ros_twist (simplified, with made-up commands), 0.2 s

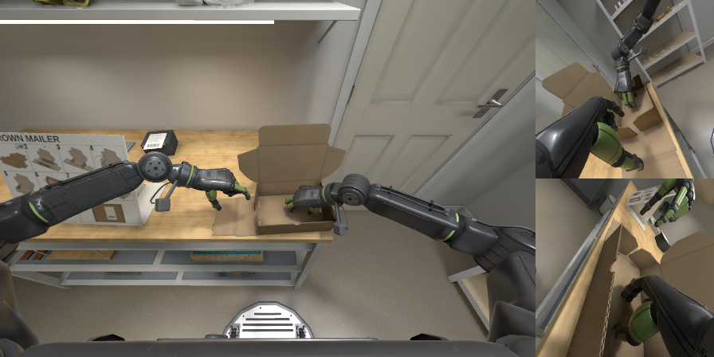R 436 -119 878, 22 -3 -97, 26 97 3, 49, tips 13 16 124, 23 81 125, 6 79 125, -10 40 63, -21 40 57. L 404 102 979, 3 -28 -96, -19 94 -28, 56, tips 15 4 125, 15 -91 124, 6 -43 74, -10 -40 66, -21 -39 60. Base. Head 0 48. Camera 96 1 1423, 67 0 -74, 0 -100 0

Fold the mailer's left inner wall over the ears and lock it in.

right_twist: {linear: {x: 0.000, y: 0.000, z: 0.000}, angular: {x: 0.00, y: 0.00, z: 0.00}}
right_gripper: {position: 0.051}
right_thumb: {thumb_x: 0.000, thumb_y: 0.000, thumb_z: 0.000}
right_index: {index_x: 0.000, index_y: 0.000, index_z: 0.000}
right_middle: {middle_x: 0.000, middle_y: 0.008, middle_z: 0.000}
right_ring: {ring_x: 0.000, ring_y: 0.000, ring_z: 0.000}
right_little: {little_x: 0.000, little_y: 0.000, little_z: 0.000}
left_twist: {linear: {x: 0.021, y: 0.125, z: -0.074}, angular: {x: 0.36, y: -0.04, z: -0.56}}
left_gripper: {position: 0.041}
left_thumb: {thumb_x: 0.001, thumb_y: -0.032, thumb_z: -0.016}
left_index: {index_x: 0.005, index_y: 0.052, index_z: -0.067}
left_middle: {middle_x: 0.000, middle_y: 0.000, middle_z: 0.000}
left_ring: {ring_x: 0.000, ring_y: 0.000, ring_z: 0.000}
left_little: {little_x: 0.000, little_y: 0.000, little_z: 0.000}
cmd_vel: {linear: {x: 0.000, y: 0.000}, angular: {z: 0.00}}
head: {pan: 0.00, tilt: 0.00}
